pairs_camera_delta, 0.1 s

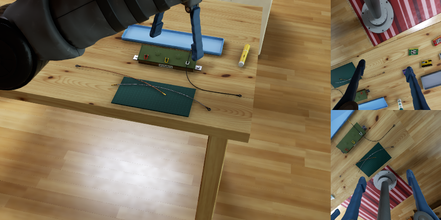R 26 -162 1061, -5 76 64, 72 48 -50, 124. L -342 -210 1168, -5 76 64, -72 -48 50, 124. Camera 1582, 5 -76 -64

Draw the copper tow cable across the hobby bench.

R: grip=-40 | L: grip=-40
